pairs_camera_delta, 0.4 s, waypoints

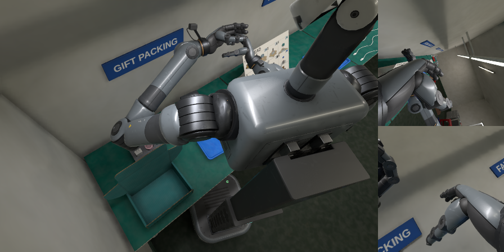R 176 -376 910, -96 -22 18, 23 -97 8, 96, tips 17 -13 122, 29 106 123, 6 107 125, -18 107 121. L 194 -333 724, 95 9 -29, -27 72 -64, 65, tips 17 -6 124, 27 -88 125, 6 -88 125, -13 -40 66. Base. Camera 1838, 2 -50 -87

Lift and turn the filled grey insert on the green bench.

R: position x=+0 y=+0 z=+0 | L: position x=+0 y=+0 z=+0 rotation rx=+0.0 ry=+0.0 rz=+0.0 grip=+1 thumb thumb_x=+0 thumb_y=+0 thumb_z=+0 index index_x=+0 index_y=-1 index_z=+0 middle middle_x=+0 middle_y=-1 middle_z=+0 ring ring_x=+0 ring_y=+0 ring_z=+0 | base forward=-5 left=+0 turn_left=+1.4
